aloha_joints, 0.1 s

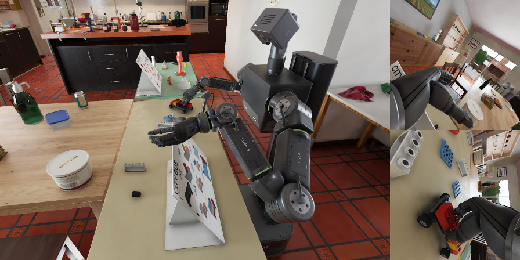R joints -37 46 44 116 67 -54 -64, 380 -510 814, 37 -45 -81, 74 67 -3, 27, tips 14 19 105, 19 59 105, 5 58 105, -9 36 47, -18 35 42. L joints 35 58 -20 142 18 -79 136, 515 232 1096, 81 -55 -23, -56 -83 1, 81, tips 13 10 103, 18 -89 104, 3 -89 105, -11 -90 102, -24 -88 86. Torso joints 636. Base. Camera 477 762 1425, -10 -83 -55, -99 13 -1
[0.611, 1.013, -0.344, 2.477, 0.316, -1.385, 2.382, 1.00, 0.013, 0.010, 0.103, 0.018, -0.089, 0.104, 0.003, -0.089, 0.105, -0.011, -0.090, 0.102, -0.024, -0.088, 0.086, -0.654, 0.799, 0.762, 2.029, 1.170, -0.946, -1.111, 0.33, 0.014, 0.019, 0.105, 0.019, 0.059, 0.105, 0.005, 0.058, 0.105, -0.009, 0.036, 0.047, -0.018, 0.035, 0.042, 0.636, 0.000, 0.000, 0.000]

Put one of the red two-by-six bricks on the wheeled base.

[0.611, 1.013, -0.343, 2.477, 0.316, -1.385, 2.382, 1.00, 0.013, 0.010, 0.103, 0.018, -0.089, 0.104, 0.003, -0.089, 0.105, -0.011, -0.090, 0.102, -0.024, -0.088, 0.086, -0.651, 0.799, 0.754, 2.017, 1.171, -0.937, -1.120, 0.14, 0.015, 0.037, 0.100, 0.019, 0.049, 0.103, 0.005, 0.050, 0.102, -0.009, 0.036, 0.047, -0.018, 0.035, 0.042, 0.636, 0.000, 0.000, 0.000]
